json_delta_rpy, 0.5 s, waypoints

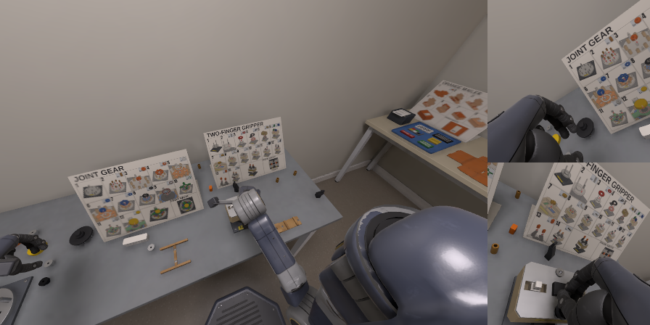R 412 -139 148, 0 1 -100, 92 -38 0, 0, tips 28 54 115, 21 58 124, 6 58 123, -10 43 56, -22 42 51. L 408 438 251, 17 3 -99, -97 -18 -17, 25, tips 15 -27 125, 24 -67 126, 6 -67 126, -10 -41 66, -22 -39 60. Base. Head -20 46. Camera 113 -26 726, 65 -24 -72, -34 -94 0

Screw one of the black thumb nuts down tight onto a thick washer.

{"right": {"position": {"x": -5.4, "y": 1.7, "z": 0.6}, "rotation": {"roll": -0.3, "pitch": 0.4, "yaw": -2.6}, "grip": 0.01, "thumb": {"thumb_x": -6.1, "thumb_y": 12.0, "thumb_z": -4.7}, "index": {"index_x": -0.8, "index_y": -18.7, "index_z": -7.5}, "middle": {"middle_x": -0.3, "middle_y": -18.0, "middle_z": -8.1}, "ring": {"ring_x": -0.2, "ring_y": 0.2, "ring_z": -0.2}, "little": {"little_x": 0.8, "little_y": -0.8, "little_z": 0.8}}, "left": {"position": {"x": -2.4, "y": 0.6, "z": 0.7}, "rotation": {"roll": 0.0, "pitch": -0.2, "yaw": 0.0}, "thumb": {"thumb_x": -0.7, "thumb_y": 0.1, "thumb_z": 0.0}, "middle": {"middle_x": 0.0, "middle_y": -0.2, "middle_z": 0.0}, "ring": {"ring_x": 0.0, "ring_y": 0.0, "ring_z": -0.4}, "little": {"little_x": 0.1, "little_y": 0.0, "little_z": 0.1}}}
